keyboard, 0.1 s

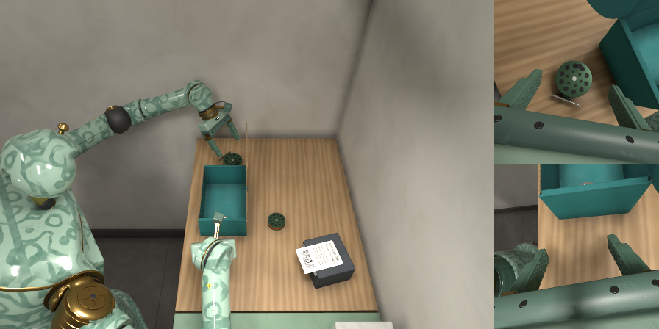R -90 898 488, -11 81 58, 99 2 16, 84. L -63 892 885, 46 83 -32, -57 0 -82, 94. Base. Camera 986, 1 75 66, 100 -1 0

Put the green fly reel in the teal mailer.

L> d3 f11 s3
